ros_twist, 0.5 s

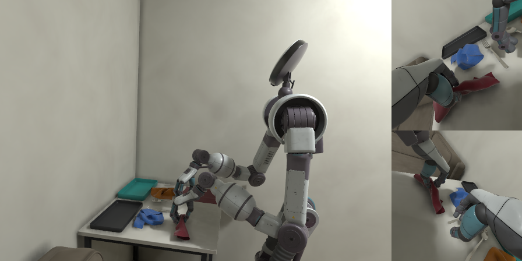R 537 -46 103, 0 0 -100, 69 73 0, 30, tips 21 33 153, 30 83 154, 5 83 154. L 509 149 57, 0 0 -100, -98 -21 0, 7, tips 22 -47 151, 30 -72 153, 6 -76 153. Base. Camera 266 1400 704, 16 -98 -14, -98 -17 6

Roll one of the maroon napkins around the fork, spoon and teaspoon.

right_twist: {linear: {x: 0.000, y: 0.000, z: 0.000}, angular: {x: 0.00, y: 0.00, z: 0.00}}
right_gripper: {position: 0.030}
right_thumb: {thumb_x: 0.000, thumb_y: 0.000, thumb_z: 0.000}
right_index: {index_x: 0.000, index_y: 0.000, index_z: 0.000}
right_middle: {middle_x: 0.000, middle_y: 0.000, middle_z: 0.000}
left_twist: {linear: {x: 0.004, y: 0.001, z: 0.029}, angular: {x: 0.00, y: 0.00, z: 0.00}}
left_gripper: {position: 0.001}
left_thumb: {thumb_x: 0.000, thumb_y: -0.003, thumb_z: -0.002}
left_index: {index_x: 0.000, index_y: 0.005, index_z: -0.001}
left_middle: {middle_x: 0.000, middle_y: 0.006, middle_z: 0.000}
cmd_vel: {linear: {x: 0.000, y: 0.000}, angular: {z: 0.000}}
